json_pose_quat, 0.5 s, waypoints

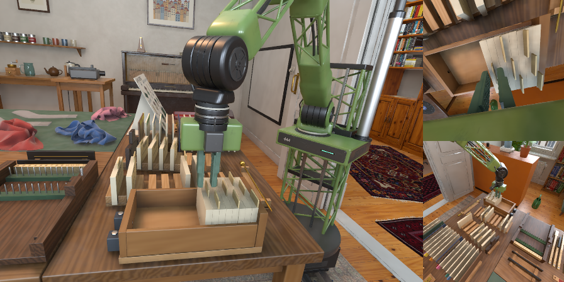R 953 183 108, 0 0 -100, -85 53 0, 16. Base. Camera 1241 492 346, -65 -69 -31, -74 67 7
{"arm": {"position": [0.953, 0.183, 0.108], "rotation": [0.000, 0.484, -0.875, 0.000], "gripper": 0.016}, "base": [0.000, 0.000, 0.000]}

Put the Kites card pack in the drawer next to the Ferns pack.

{"arm": {"position": [0.900, -0.011, 0.111], "rotation": [0.001, 0.461, -0.887, -0.001]}}
